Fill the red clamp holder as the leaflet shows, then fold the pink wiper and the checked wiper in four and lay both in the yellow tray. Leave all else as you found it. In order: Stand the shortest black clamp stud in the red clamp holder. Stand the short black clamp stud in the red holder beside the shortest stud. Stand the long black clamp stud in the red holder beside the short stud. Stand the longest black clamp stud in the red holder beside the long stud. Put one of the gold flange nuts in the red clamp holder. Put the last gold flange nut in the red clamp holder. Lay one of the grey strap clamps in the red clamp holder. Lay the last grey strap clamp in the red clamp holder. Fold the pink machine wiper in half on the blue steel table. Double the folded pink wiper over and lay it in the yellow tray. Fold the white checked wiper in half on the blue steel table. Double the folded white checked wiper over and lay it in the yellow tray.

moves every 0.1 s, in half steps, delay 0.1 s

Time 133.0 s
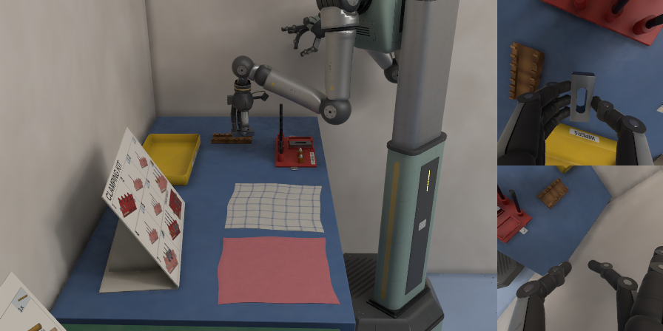C526 R541635792441580513445449566024t500478645i523603629m500520647r477600631e636655781 L486687717495600507524508403026t500524644i523480646m500480646r477480646e563656674

L542462594508514506500e480500507
L549466593510514505500e484502512
L556470589508516503500
L564472585507516502500
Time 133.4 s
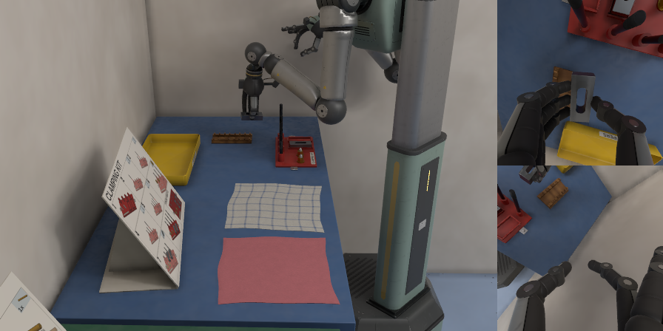C526 R541635792441580513445449566024t500478645i523603629m500520647r477600631e636655781 L494680738491599512513514402026t500524644i523480646m500480646r477480646e559656674

L570476580508514501500
L574480573508514501500
L574484560507514499500
L571492544503512497500
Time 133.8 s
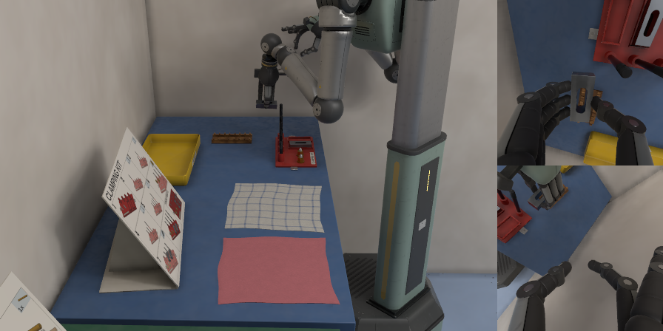C526 R541635792441580513445449566024t500478645i523603629m500520647r477600631e636655781 L509676757492598519502519402026t500524644i523480646m500480646r477480646e558656678

L566504524499508496500
L561516505496506495500
L555528484492502497500
L550536467489500496500
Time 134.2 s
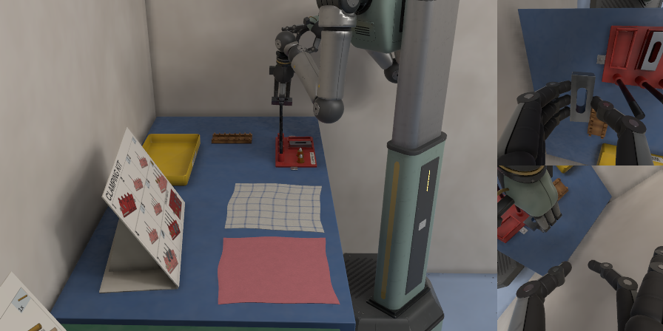C526 R542635792441580513445449566024t500478645i523603629m500520647r477600631e636655781 L523677763495598518496518402026t500524644i523480646m500480646r477480646e558656677

L546548446485498495500
L546556434482496495500
L540556436483496496500e505486445
L532554448486498496500e504486456
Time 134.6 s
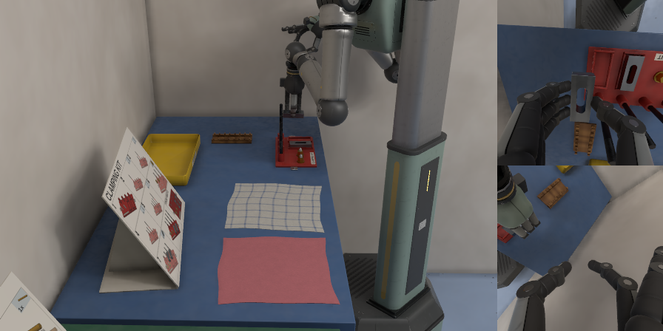C526 R542635792441580513445449566024t500478645i523603629m500520647r477600631e636655781 L534688752498600507498507400026t500524644i523480646m500480646r477480646e560654666

L521552466e512492474
L511544485496500498500e516496488
L505524496e510500499
L502506499e503500500
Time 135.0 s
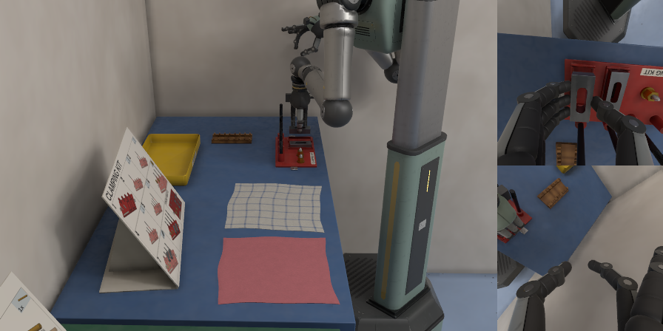C526 R542635792441580513445449566024t500478645i523603629m500520647r477600631e636655781 L538699745500600500499500400026t500524644i523480646m500480646r477480646e562652659

hold
hold
hold
L503500500
L501506502
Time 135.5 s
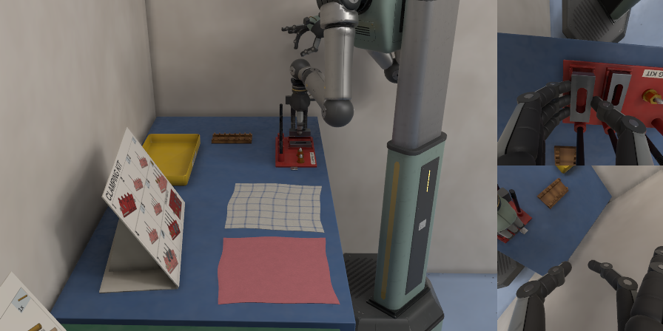C526 R542635792441580513445449566024t500478645i523603629m500520647r477600631e636655781 L538701744500600500499500400026t500524644i523480646m500480646r477480646e563652659

L501508502
L503506500
L503506500
L502508499500500497500
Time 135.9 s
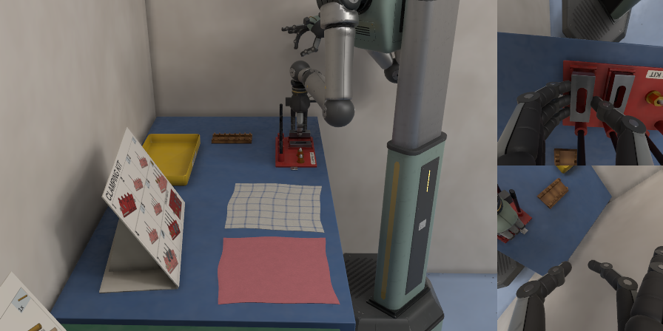C526 R542635792441580513445449566024t500478645i523603629m500520647r477600631e636655781 L538703745500600500499500400026t500524644i523480646m500480646r477480646e564652659

L502506499
L503504500500500500500
L502504499
L502506499
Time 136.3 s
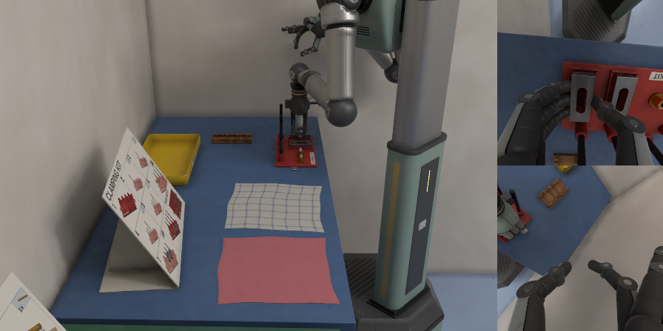C526 R542635792441580513445449566024t500478645i523603629m500520647r477600631e636655781 L538705745501600500499500400026t500524644i523480646m500480646r477480646e566652660

L502508499
L502506499
L502496499
L502496499
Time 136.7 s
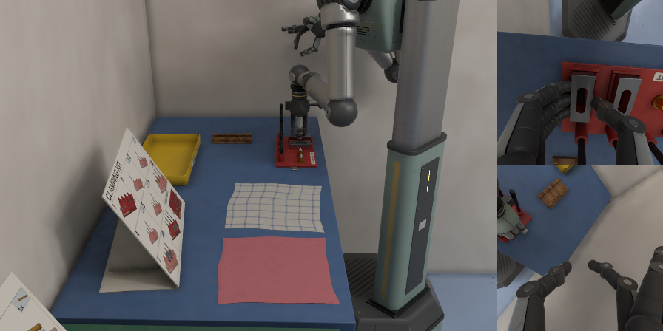C526 R542635792441580513445449566024t500478645i523603629m500520647r477600631e636655781 L538706745501600500499500400026t500524644i523480646m500480646r477480646e566652660

hold
hold
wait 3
Rt500497501i500498501m500504501r500502498
Rt500483505i500491507m500518504r500495504
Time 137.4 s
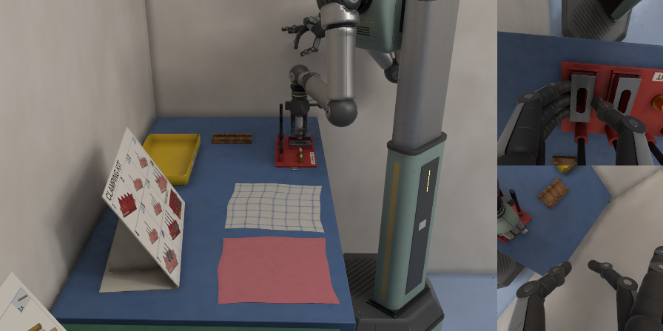C526 R542635792441580513445449566024t500478645i523603629m500520647r477600631e636655781 L538706745501600500499500400026t500524644i523480646m500480646r477480646e566652660

Rt500466505i500483512m500537504r500485510
Rt500453500i500476514m500540501r500478513
Ri500479511m500537496r500482509
Rm500523495
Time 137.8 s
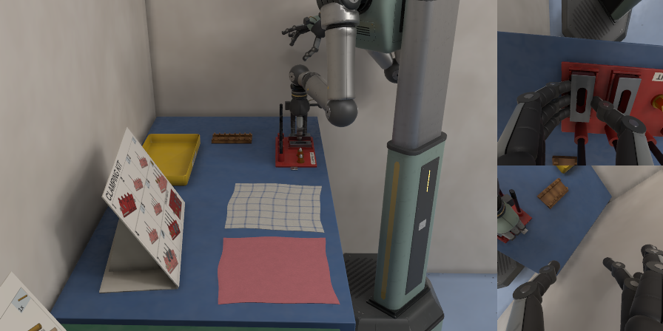C526 R542635792441580513445449566082t500451650i523587640m500551652r477585643e636655781 L538706745501600500499500400026t500524644i523480646m500480646r477480646e566652660

Rt500486496
Rt500491497i500498501r500499499
Lt500479492m500511497
Rt500498499 L503498500t500490497i500506499m500505499r500505499
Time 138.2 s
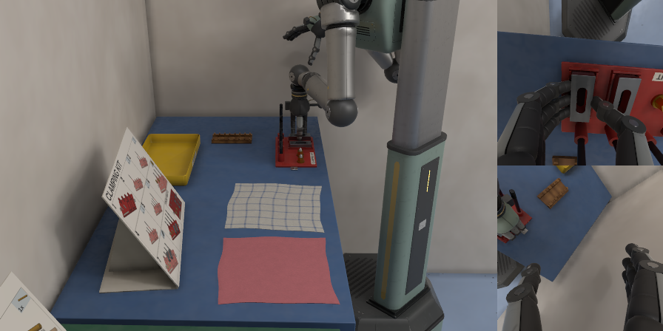C526 R542635792441580513445449566126t500427646i523574646m500573647r477574646e636655781 L538706745501600500499500400026t500524644i523480646m500480646r477480646e566652660

Lt500501500i500500501m500501500r500500501
L502498499i500499500m500499500r500499500
hold
Lt500500499i500499499m500499499r500498499
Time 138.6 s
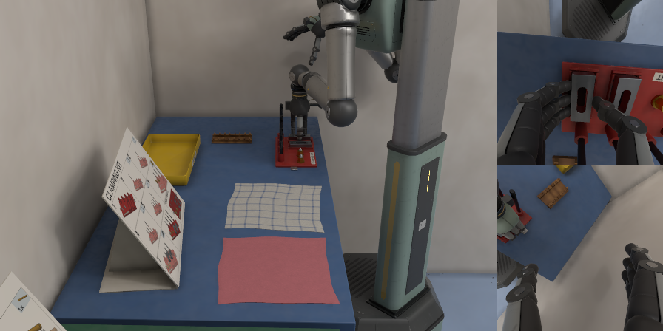C526 R542635792441580513445449566126t500425645i523574646m500573647r477574646e636655781 L538706745501600500499500400029t500527645i523479647m500479647r477480647e566652660

Lt500501500i500498500m500498500r500498500
Lt500505500i500494500m500494500r500494500
Lt500506500i500493500m500493500r500493500
Lt500504500r500494500
Lm500497500
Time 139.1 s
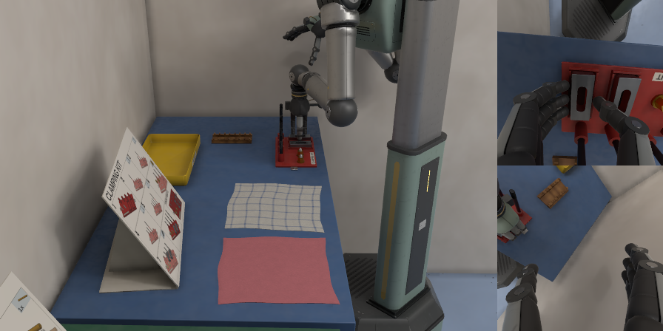C526 R542635792441580513445449566126t500425645i523574646m500573647r477574646e636655781 L538706745501600500499500400037t500530645i523474647m500474646r477474646e566652660

Lt500499500
hold
L502498499
Ri500499500r500499500 L502496499
Rt500503500i500495500m500497500r500496500 L500478500
Rt500507500i500492500m500493500r500492500 L501452502
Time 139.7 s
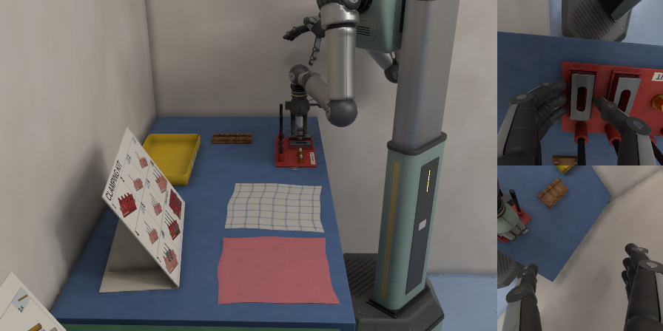C526 R542635792441580513445449566126t500425645i523574646m500573647r477573646e636655781 L538706745501600500499500400041t500531645i523471647m500472646r477471646e566652660

Rt500510500i500490500m500490500r500490500 L495432507503498500500
Rt500510499i500490500m500490499r500490500 L488426513507494502500
Rt500509499i500490500m500490499r500490500 L477424523511488504500
Rt500507500i500489500m500490500r500489500 L468420533515484505500
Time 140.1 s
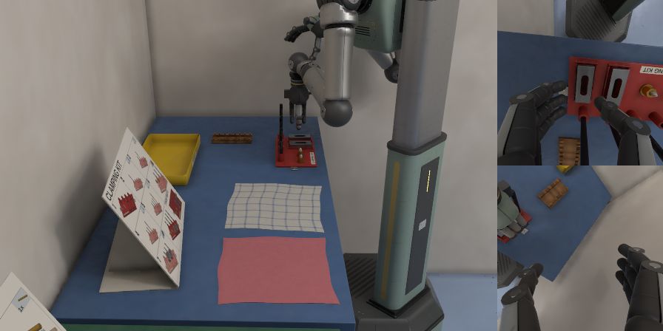C526 R542635792441580513445449566111t500434646i523563647m500563647r477562647e636655781 L537693747500600503501503400041t500531645i523471647m500472646r477471646e562653661

Rt500506500i500489500m500489500r500489500 L461420537519482507500
Rt500507500i500488500m500488500r500488500 L455424537522480507500
Rt500507499i500488500m500488500r500488500 L448430532522478510500
Rt500508499i500488500m500488500r500488500 L443438523518476511500
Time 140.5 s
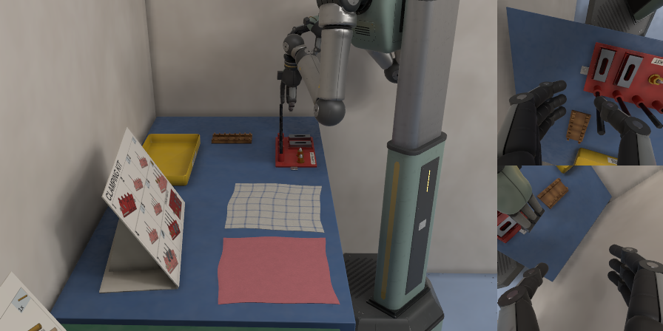C526 R542635792441580513445449566090t500442646i523550647m500550647r477550647e636655781 L528676755494598516514517402041t500531645i523471647m500472646r477471646e557654668

Rt500509500i500488500m500489500r500488500 L433448511516474512500
Rt500509500i500495500m500490500r500495500 L423458503515474514500e458496507
Rt500510500i500495500m500495500r500495500 L418468497510474515500e453492501
Rt500511500i500496500m500496500r500496500 L416474492508474515500
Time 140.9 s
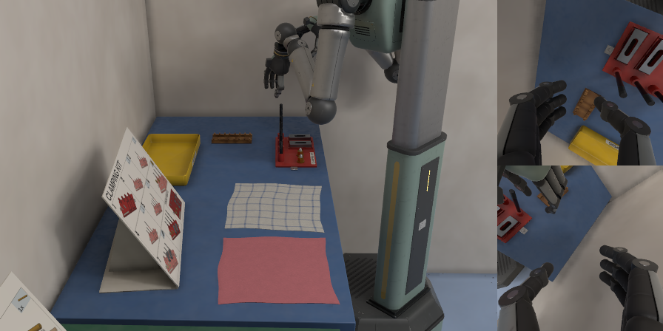C526 R542635792441580513445449566068t500451645i523537647m500537647r477537647e636655781 L513664758482595526529531410041t500531645i523471647m500472646r477471646e550654671

Rt500510500 L427476489506478513500
Rt500501500i500499500m500499500r500499500 L447480491504482510500
Rt500506499i500495499m500495499r500495499 L471488494501490507500
Rt500502500i500499500m500499500r500499500 L490494498
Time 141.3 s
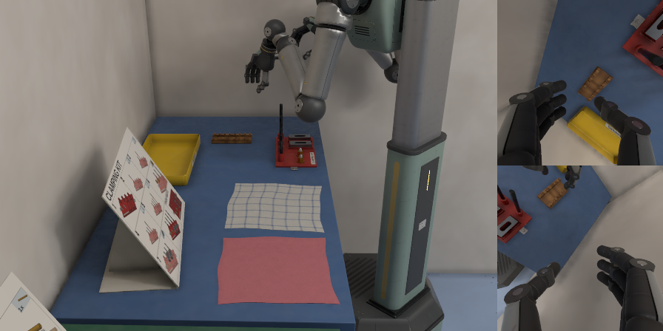C526 R541635792441580513445449566055t500460645i523534647m500534647r477533647e636655781 L496659756469591526541538417041t500531645i523471647m500472646r477471646e542652671

Rt500505500
Rt500506499i500498500m500498500r500498500
Rt500511498i500495499m500495499r500495499
Rt500501500i500501500m500501500r500501500
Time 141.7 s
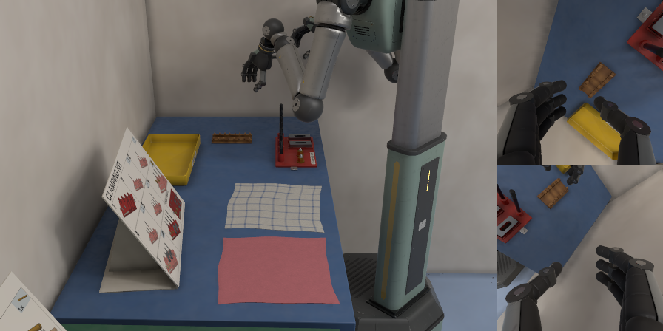C526 R542635792441580513445449566050t500464645i523532647m500532646r477532647e636655781 L495658756467591526542539418041t500531645i523471647m500472646r477471646e541652670

L502500499
R504498499 L503502497
L504500499
hold
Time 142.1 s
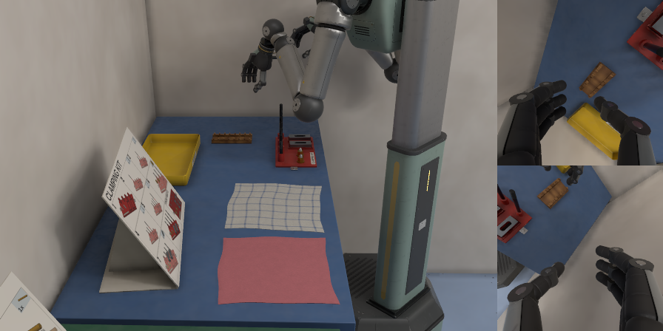C526 R542635792441580513445449566048t500466645i523532646m500532646r477532647e636655781 L495659756467591526542539418041t500531645i523471647m500472646r477471646e541652670

hold
hold
B499501501
B497505504
B493511509
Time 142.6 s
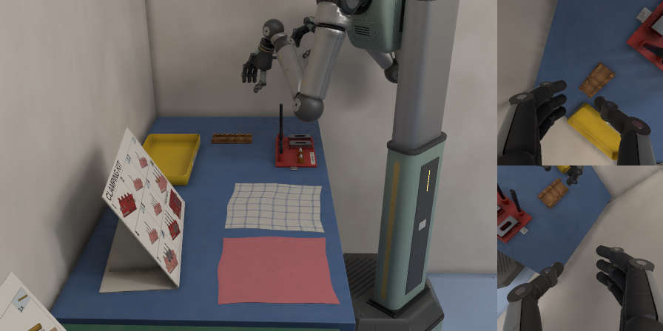C526 R542635792441580512445449566049t500466645i523533646m500533646r477532647e637655781 L495659756467591526542539418041t500531645i523471647m500472646r477471646e541652670

B489517513
B486522517
B483527522
B480532526
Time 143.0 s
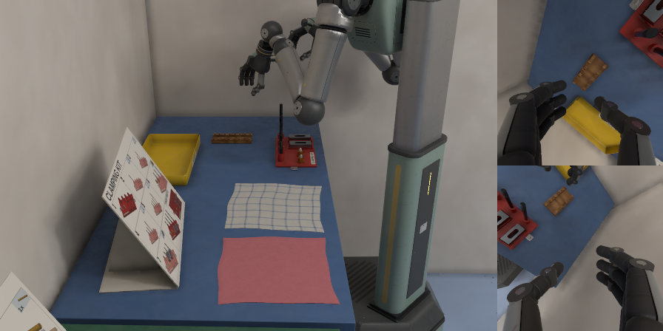C526 R537635781441580510442449564049t500466645i523533646m500533646r477532647e632655774 L492658744466591525545538419041t500531645i523471647m500472646r477471646e541652659

B477536529
B474540532
B471544536
B469547539
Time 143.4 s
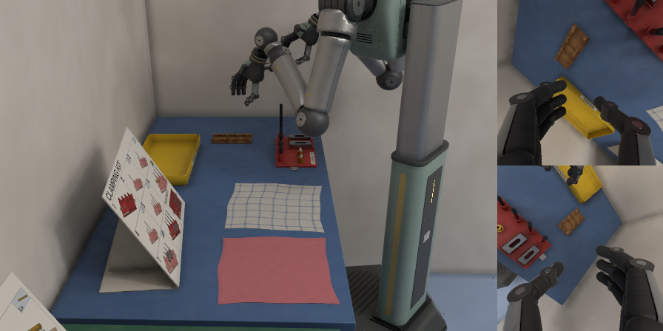C526 R528635756440580505437449558049t500466645i523533646m500533646r477532647e623655757 L486659715464591521552538423041t500531645i523471647m500472646r477471646e542652635

B467550541
B465553543
B463555545
B461557547
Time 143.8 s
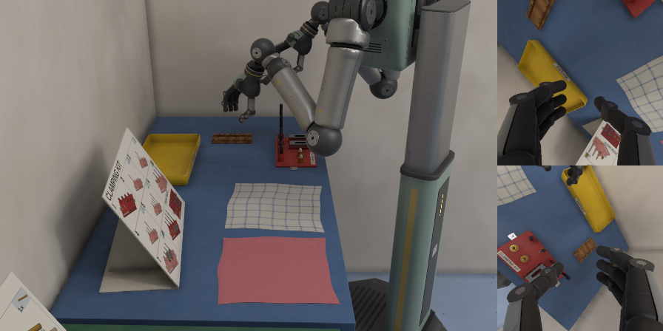C526 R518635718440580498430449550049t500466645i523533646m500533646r477532647e613655731 L482659672462591517561539431041t500531645i523471647m500472646r477471646e548652600

B461558547
B460560549
B459560550
B459560549
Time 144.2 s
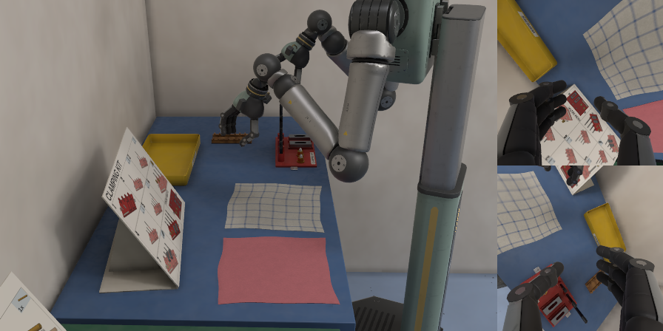C526 R514635673441580489423449539049t500466645i523533646m500533646r477532647e605655700 L484658622460591511570539440041t500531645i523471647m500472646r477471646e560652560

B460560549
B461558548
B462556547
B463555545
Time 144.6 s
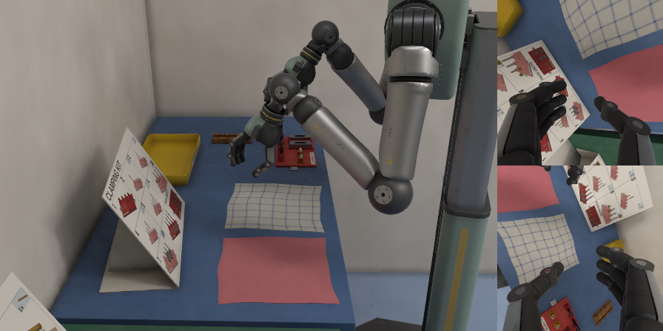C526 R516635626443580480418449527049t500466645i523533646m500533646r477532647e602655667 L494659571459591505578539452041t500531645i523471647m500472646r477471646e579652522

B465553543
B467550541
B469547538
B471543535
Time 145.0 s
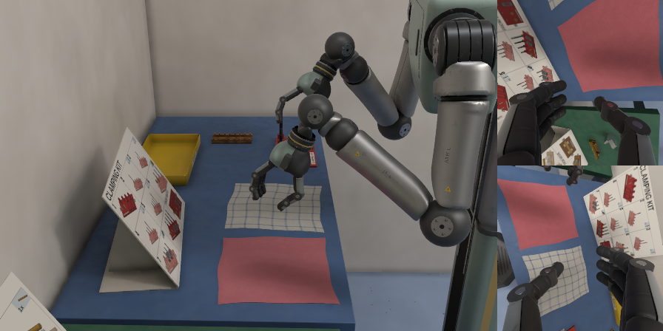C526 R523635586447580473415449516049t500466645i523533646m500533646r477532647e604655638 L510659528458591500584539462041t500531645i523471647m500472646r477471646e600652491

B474539532
B477536530
B481531525
B484526521
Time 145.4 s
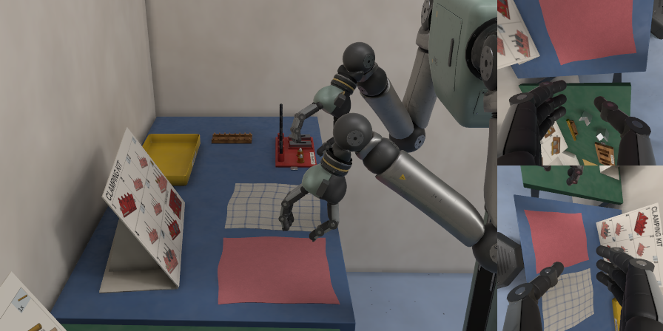C526 R533635556450580468414449507049t500466645i523533646m500533646r477532647e607655616 L525658497458591495588539471041t500531645i523471647m500472646r477471646e618652470

B486521517
B489516513
B493511509
hold
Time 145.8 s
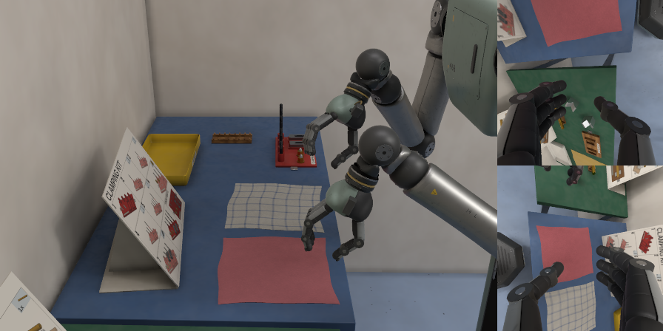C526 R539635540451580465414449503049t500466645i523533646m500533646r477532647e611655604 L534659481459591493589539476041t500531645i523471647m500472646r477471646e629652459

hold
hold
hold
hold
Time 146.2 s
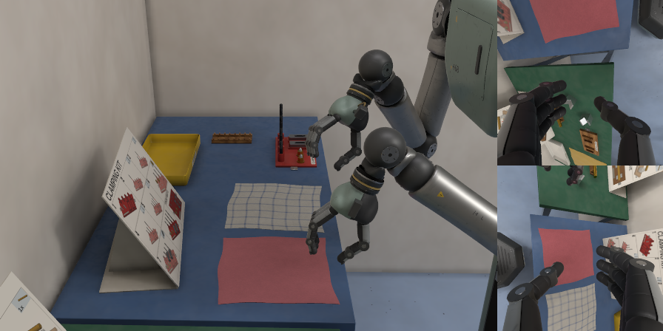C526 R540635539452580464414449502049t500466645i523533646m500533646r477532647e611655603 L535659480459591493589539477041t500531645i523471647m500472646r477471646e630652458

hold
hold
hold
hold
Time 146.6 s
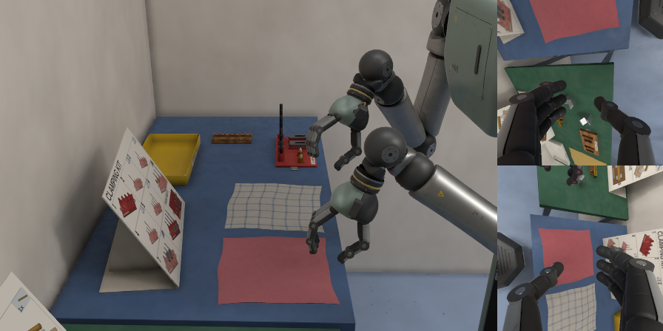C526 R540635539452580464414449502049t500466645i523533646m500533646r477532647e611655603 L536658480459591493589539477041t500531645i523471647m500472646r477471646e630652458

hold
R500502503 Lt500501500m500499500r500499500
R490524506506504495500 Lt500504500i500496500m500495500r500496500
R474550512513508491500
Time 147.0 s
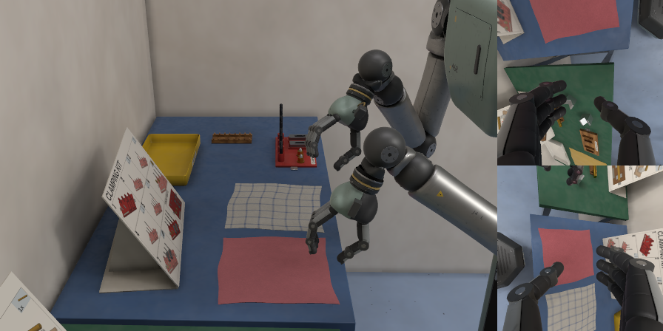C526 R540635539452580464414449502049t500466645i523533646m500533646r477532647e611655603 L535659480459591493589539477041t500531645i523471647m500471646r477471646e630652458

R462568520516510488500
R459578526518510487500
R460582527518510487500
R458582528515510487500
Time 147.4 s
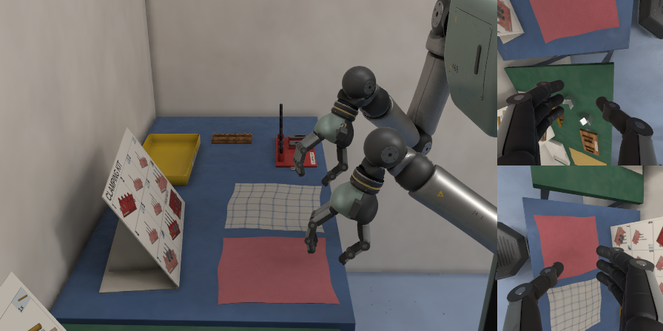C526 R532650543457588477410457502049t500466645i523533646m500533646r477532647e608655605 L535659480459591493589539477049t500534645i523467647m500467646r477468646e630652458

R459582526515510487500
R457582524512508487500
R457580530511506485500
R456578538512506484500 L501500504
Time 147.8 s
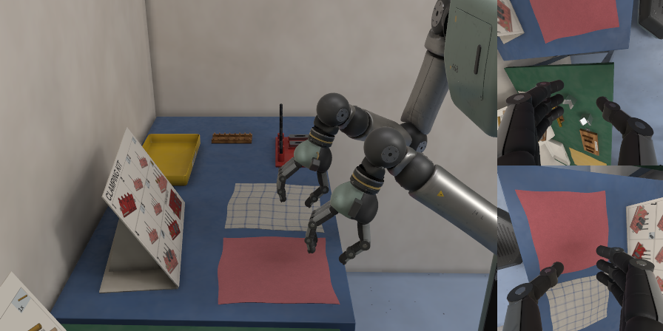C526 R522668548466593490406466505049t500466645i523533646m500533646r477532647e605654605 L536658480459591493589539477049t500534645i523467647m500467646r477468646e630652458

R456572549513504481500 L497504530496494498500
R459566557510500478500 L492512555492486499500
R468564557507498475500 L492528555487480501500
R477564552503496473500 L491544548487478501500
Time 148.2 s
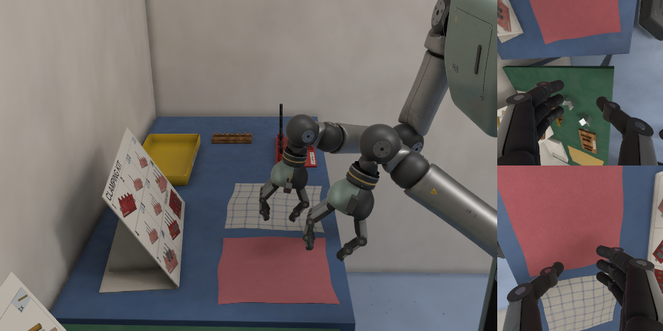C526 R513685559480598499402480505049t500466645i523533646m500533646r477532647e601653601 L534660486460591488590538480049t500534645i523467647m500467646r477468646e625650452

R489564539500496479500 L479562543491482502500
R498564525498498486500 L465578542497486503500
R503560513499498493500 L454584545503490500500
R504550505 L446580547504492499500
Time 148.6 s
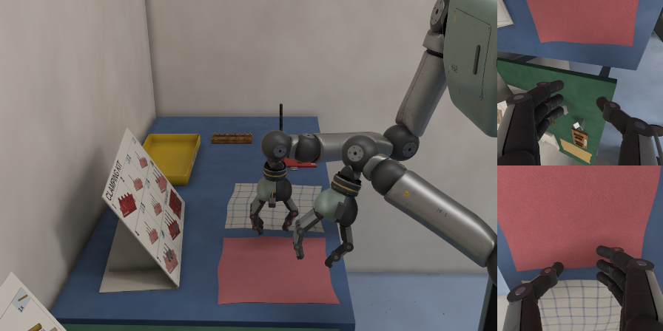C526 R509700567497600500400497502049t500466645i523533646m500533646r477532647e597651595 L529674495461589476592537490049t500534645i523467647m500467646r477468646e612645448

R504530502 L436566543507494496500
L428550536509494489500
L433532527513496481500
L446518520516498476500
